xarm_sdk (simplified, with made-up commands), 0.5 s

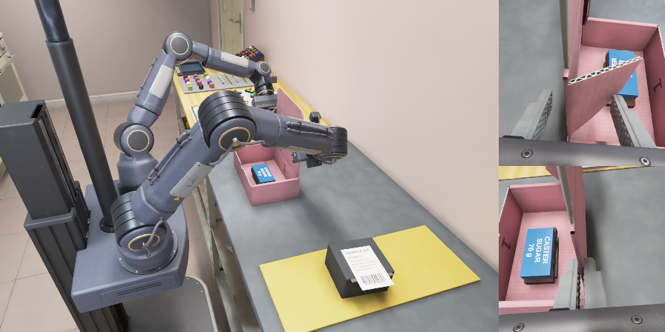R 546 -45 156, 1 77 -64, 100 -1 0, 4. L 543 157 155, -1 -77 -64, -100 2 -1, 60. Base. Camera 135 -818 708, 25 79 -56, 95 -31 0
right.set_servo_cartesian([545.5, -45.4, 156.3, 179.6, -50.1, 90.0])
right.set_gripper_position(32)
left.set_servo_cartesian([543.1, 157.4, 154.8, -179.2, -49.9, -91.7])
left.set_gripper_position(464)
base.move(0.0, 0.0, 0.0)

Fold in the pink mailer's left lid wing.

right.set_servo_cartesian([545.3, -44.6, 155.5, 179.6, -50.1, 89.8])
right.set_gripper_position(0)
left.set_servo_cartesian([547.5, 147.7, 155.0, -179.5, -49.9, -91.3])
left.set_gripper_position(58)
base.move(0.1, 0.0, 0.0)
